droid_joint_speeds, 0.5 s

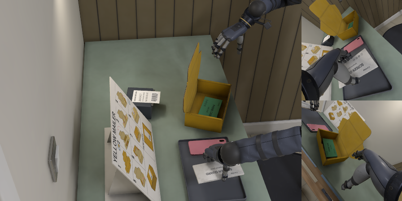R joints 32 51 -51 136 37 -63 30, 421 -96 972, 13 11 -98, 75 64 17, 96, tips 15 -12 123, 21 106 124, 4 107 125, -13 107 122, -28 105 102. L joints 33 87 -63 87 133 -54 -93, 397 473 882, 1 -1 -100, -39 92 -1, 72, tips 15 -4 125, 21 -91 125, 4 -92 126, -12 -88 122, -27 -88 109. Torso joints 754. Base. Camera 419 1451 2017, 17 -74 -65, -98 -21 -1

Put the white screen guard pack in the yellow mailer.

[0.00, 0.00, 0.00, 0.00, 0.00, 0.00, 0.00, 0.00, 0.000, 0.000, 0.000, 0.000, 0.000, 0.000, 0.000, 0.000, 0.000, 0.000, 0.000, 0.000, 0.000, 0.000, 0.000, 0.04, 0.05, 0.10, 0.83, -1.10, 0.64, 1.93, 0.40, 0.000, 0.000, 0.000, 0.000, 0.000, 0.000, 0.000, 0.000, 0.000, 0.000, 0.000, 0.000, 0.000, 0.000, 0.000, 0.000, 0.000, 0.000, 0.000]
